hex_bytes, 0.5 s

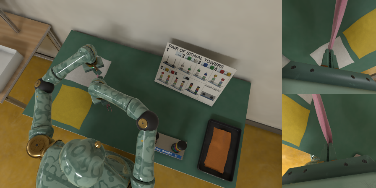R -201 1006 331, 2 100 1, 93 -2 37, 3. L -272 1009 521, 0 100 0, -93 0 -36, 2. Base. Camera 2005, 0 94 35, 100 0 0

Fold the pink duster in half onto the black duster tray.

7FB807800800800800FBD8057F97FE800800800FA07C51F66A4
